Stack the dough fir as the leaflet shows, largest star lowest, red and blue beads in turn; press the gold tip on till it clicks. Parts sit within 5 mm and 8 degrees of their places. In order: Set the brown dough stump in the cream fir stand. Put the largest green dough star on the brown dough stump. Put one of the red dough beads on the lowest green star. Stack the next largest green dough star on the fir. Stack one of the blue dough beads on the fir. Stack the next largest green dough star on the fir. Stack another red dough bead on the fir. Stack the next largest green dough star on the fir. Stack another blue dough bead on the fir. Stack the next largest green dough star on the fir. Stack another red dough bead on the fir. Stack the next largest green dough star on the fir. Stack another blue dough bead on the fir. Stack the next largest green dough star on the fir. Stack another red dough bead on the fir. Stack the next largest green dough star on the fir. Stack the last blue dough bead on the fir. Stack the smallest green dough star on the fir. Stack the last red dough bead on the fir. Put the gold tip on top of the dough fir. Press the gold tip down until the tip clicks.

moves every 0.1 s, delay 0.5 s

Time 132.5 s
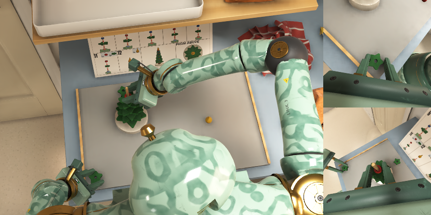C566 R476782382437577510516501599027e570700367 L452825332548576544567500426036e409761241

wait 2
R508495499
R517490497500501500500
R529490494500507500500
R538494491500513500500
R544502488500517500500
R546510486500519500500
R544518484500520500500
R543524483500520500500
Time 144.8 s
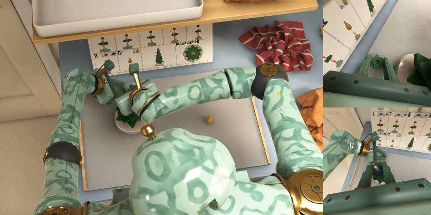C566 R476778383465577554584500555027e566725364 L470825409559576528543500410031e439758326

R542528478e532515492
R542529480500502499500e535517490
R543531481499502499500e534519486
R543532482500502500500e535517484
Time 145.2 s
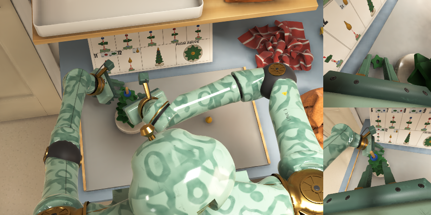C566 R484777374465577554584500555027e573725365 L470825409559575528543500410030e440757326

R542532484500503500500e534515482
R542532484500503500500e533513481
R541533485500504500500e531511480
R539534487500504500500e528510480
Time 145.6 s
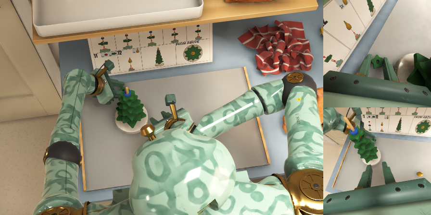C566 R501788364466577554584500553027e586732361 L470825409559576528543500410030e439758326

R533532492500503499500e521508484
R524528496500503499500e513507489
R512516499
R503505499
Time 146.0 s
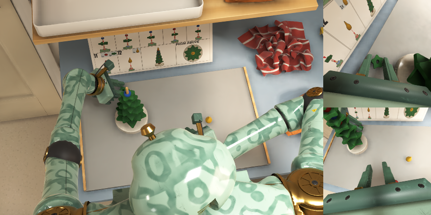C566 R520802357468577555587501550027e602739354 L470825409559575528543500410030e440757326

hold
hold
hold
Re510508487
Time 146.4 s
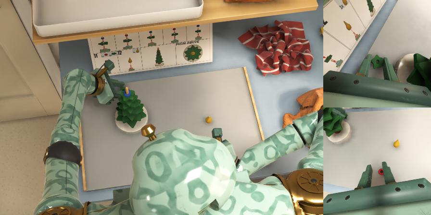C566 R534815354471577557589500545027e611742347 L470825409559576528543500410030e439758326

R500500500e518517474
R502500499e519521468
R502500500e517520467
Re513519466
R501500500e510519466
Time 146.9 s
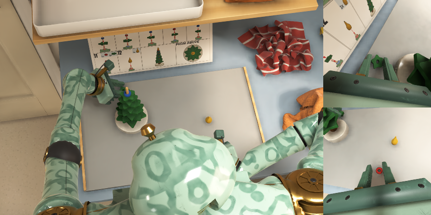C566 R534817354471577557589500545027e611743346 L470825409559576528543500410030e440757326

R502500499e508518465
Re505518465
R501499500500500499500e502517465
R501500499e499517463
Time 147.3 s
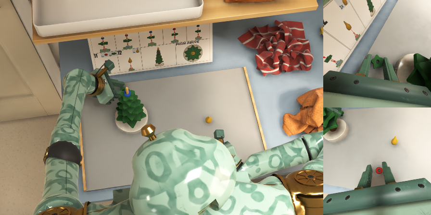C566 R534817353471577556589501545027e618751334 L470825409559576528543500410030e440757326

Re497516462
Re494516461
Re491516460
R500500499e487515459 L500500500
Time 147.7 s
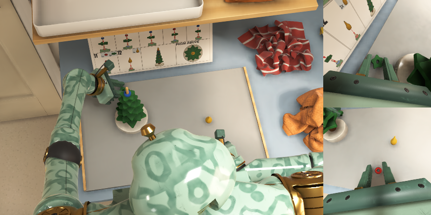C566 R534817354471577556589501545027e621759319 L470825409559576528543500410030e439758326

R501500499e484514458
Re484511464
R501500499
R500500500
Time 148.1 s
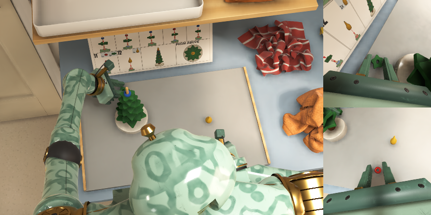C566 R534817354471578556589501545027e620766304 L470825409559576528543500410030e440757326

hold
hold
L500492499
L500483499
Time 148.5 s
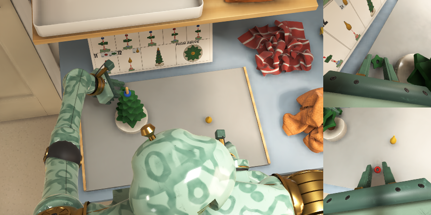C566 R534817354471577556589501545027e614771287 L470825409559576528543500410030e440758326

L500471499500499500500
L500460499500498500500
L501452496500498500500
L503449493500497500500
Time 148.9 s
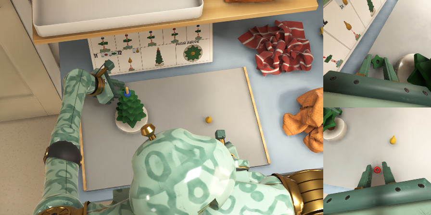C566 R534817354471577557589501545027e614771286 L470825409559576528543500410030e440758326

L503447490500496499500
L504448488500495499500
L505449486499494499500
L506450484499493499500e485495495
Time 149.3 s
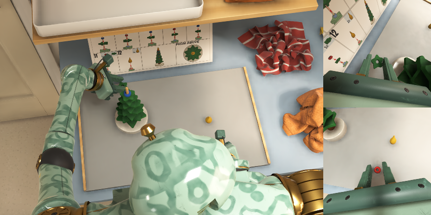C566 R534817354471577557589501545027e614771286 L470813409558576529545500411030e434760321

L506450481500492500500e486494496
L507453478500491500500
L509460472499490499500
L510469468499490499500
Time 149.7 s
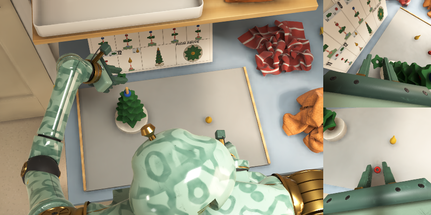C566 R534817354471577557589501545027e614771286 L472791404556576533550501413030e425760316

L509487471499491500500
L506504478499493500500
L503507488
hold
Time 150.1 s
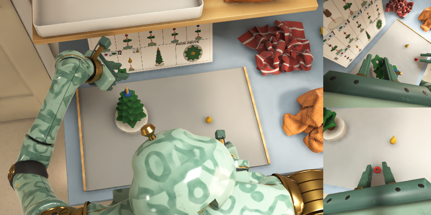C566 R534817354471577557589501545027e614771286 L474770396552576540560501420030e418758314

L500500499500500500500
L500500500
hold
hold
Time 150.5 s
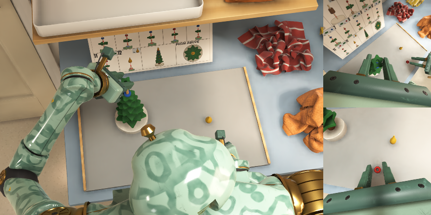C566 R534817354471577557589501545027e614771286 L478764384546576546571500429030e414758310

hold
R497511500500494500500 L500502500
R494521500500489501500 L500504500
R497521500500492501500 L500505500e504505496
R499516499500497501497 L500507500
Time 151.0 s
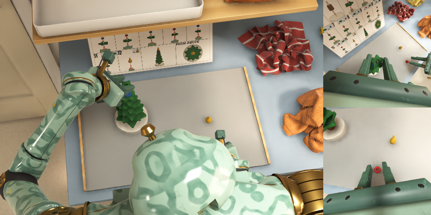C566 R534817354471577557589501545027e614771286 L478765383546576546571499430030e413758309

R500508498500499500496 L500512499
R500502499500500500500 L500516499
R500500500500500500497 L500516500
R500500500 L500512500
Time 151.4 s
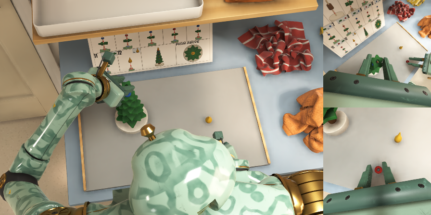C566 R533822354465577554585501553027e615771289 L478766383546576546571499430030e414759308

L500507500
L500503500500500500511
hold
hold
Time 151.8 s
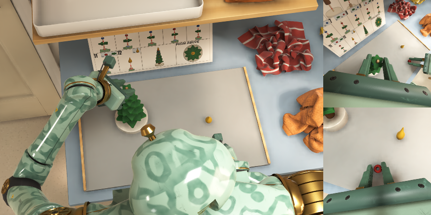C566 R533825353464576554584501554023e615770289 L478770383546576546571499430030e415762306

hold
hold
hold
hold
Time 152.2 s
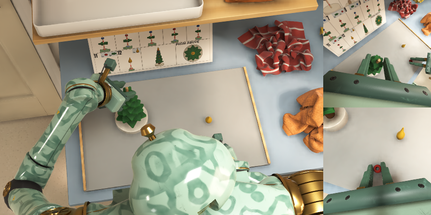C566 R533825353464576554584501554021e615770289 L478774383546576546571499430041e416763304

R500500500500500500497
R500500500500500500496
R500500500500500500509
R500499500500500500497
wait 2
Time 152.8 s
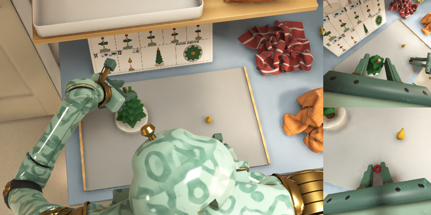C566 R533825354464576554584501554020e615770289 L478774383546576546571499430041e416763304

R500500499500500500496
R500500499500500500509
hold
hold
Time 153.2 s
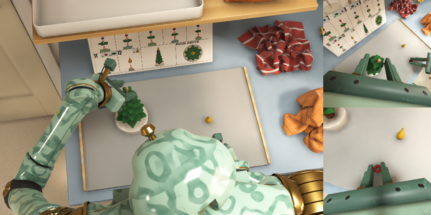C566 R533825354464576554584501554019e615770289 L478774383546576546571499430041e416763304

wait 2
R500493500 L499492499
R499484501 L497486496
R494472502 L491491483500501500500
R488464505500501500500 L484502470500502500497e481502472
R480460508 L481515463
R474460510 L483526462500501500497
